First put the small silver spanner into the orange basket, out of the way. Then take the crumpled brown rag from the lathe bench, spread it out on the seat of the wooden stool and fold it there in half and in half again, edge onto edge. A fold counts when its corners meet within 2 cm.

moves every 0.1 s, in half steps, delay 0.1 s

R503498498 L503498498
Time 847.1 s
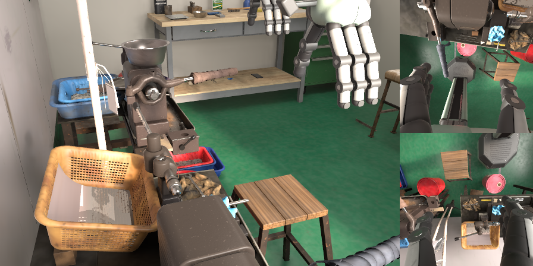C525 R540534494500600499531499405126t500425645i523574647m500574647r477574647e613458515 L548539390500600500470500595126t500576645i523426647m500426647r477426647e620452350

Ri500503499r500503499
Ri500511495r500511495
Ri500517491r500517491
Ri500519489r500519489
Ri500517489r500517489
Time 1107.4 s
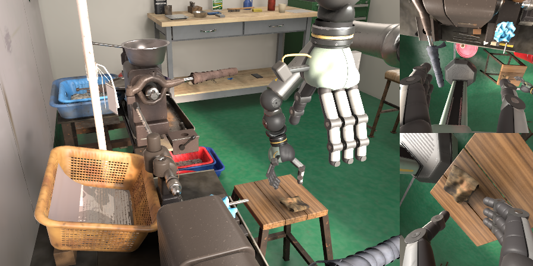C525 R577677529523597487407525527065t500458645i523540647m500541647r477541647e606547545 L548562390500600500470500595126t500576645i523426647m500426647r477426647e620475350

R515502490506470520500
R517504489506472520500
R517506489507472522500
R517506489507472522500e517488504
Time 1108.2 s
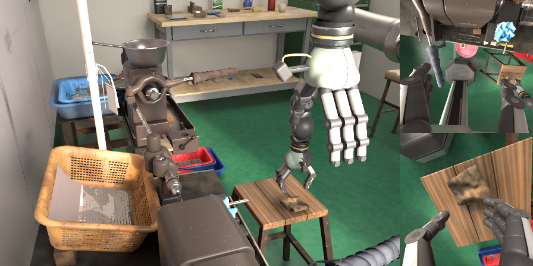C525 R582680525497600499401497490065t500457645i523540647m500541647r477541647e612540547 L548562390500600500470500595126t500576645i523426647m500426647r477426647e620475350

hold
hold
hold
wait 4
Rt500511500i500515499m500489500r500515499
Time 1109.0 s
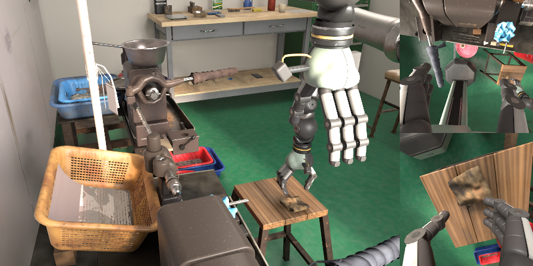C525 R582680525496600499401496488065t500457645i523540647m500541647r477541647e612540547 L548562390500600500470500595126t500576645i523426647m500426647r477426647e620475350

Ri500513500m500493502r500513500
Ri500514499m500493502r500514499
Ri500509500m500493502r500510500
Rt500503500i500508500m500491501r500508500
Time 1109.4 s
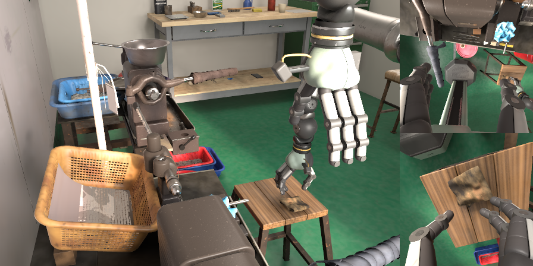C525 R582680525496600499401496488049t500467645i523554646m500533648r477554646e612540547 L548562390500600500470500595126t500576645i523426647m500426647r477426647e620475350

Ri500506500m500490500r500507500
Ri500506500m500489500r500506500
Ri500506500m500489499r500506500
Ri500506500m500489499r500506500
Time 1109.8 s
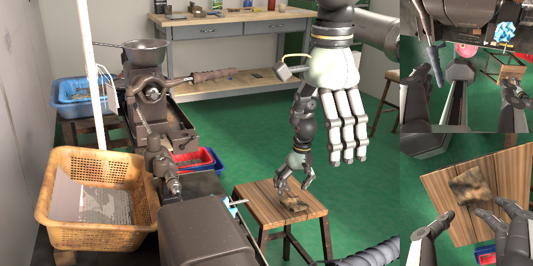C525 R582680525496600499401496488035t500469645i523562646m500522649r477563647e612540547 L548562390500600500470500595126t500576645i523426647m500426647r477426647e620475350

Ri500506499m500489498r500506499
Ri500506499m500491498r500506499
Ri500505499r500506499
Ri500501501r500502500
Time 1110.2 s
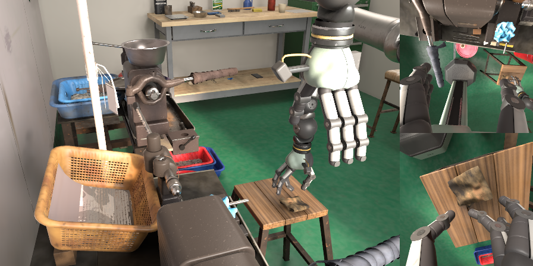C525 R582680525496600499401496488023t500469645i523569646m500510647r477571646e612540547 L548562390500600500470500595126t500576645i523426647m500426647r477426647e620475350

Ri500504499r500505499
Ri500505499r500505499
Ri500506498r500506498
Ri500505499r500505498
Ri500504499r500505498
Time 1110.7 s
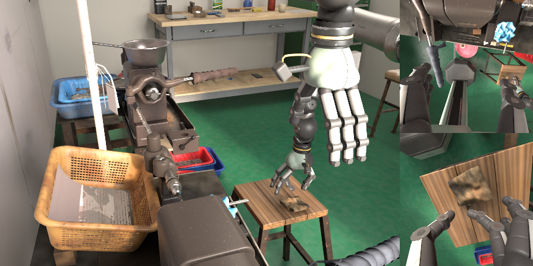C525 R582680525496600499401496488022t500469645i523576645m500509646r477578644e612540547 L548562390500600500470500595126t500576645i523426647m500426647r477426647e620475350

Ri500504499
Ri500504498
hold
hold
R503510501499500506500
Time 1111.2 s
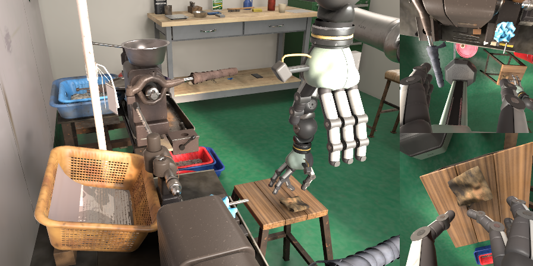C525 R582680525496600499401496488022t500469645i523581642m500508646r477582643e612540547 L548562390500600500470500595126t500576645i523426647m500426647r477426647e620475350

R503520501499500510500i500501500
R506522501500500507500
R504516500500500504500
R502514499
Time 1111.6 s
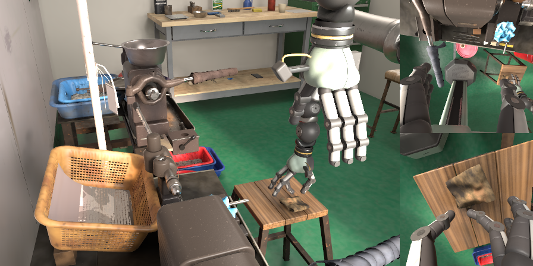C525 R582684525491600499401491488022t500469645i523583642m500508646r477582643e611541546 L548562390500600500470500595126t500576645i523426647m500426647r477426647e620475350

R502512499
R502512499
R502510499
R502506499
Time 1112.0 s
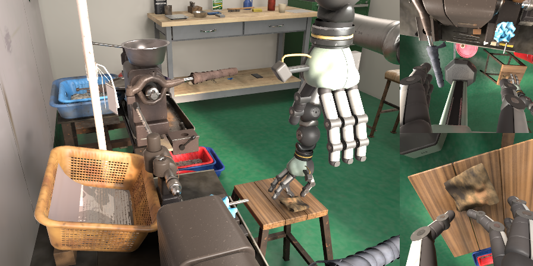C525 R582688525491600499401491488022t500469645i523583642m500508646r477582643e609545546 L548562390500600500470500595126t500576645i523426647m500426647r477426647e620475350

R502504499
R502504499
R502504499
R502504499
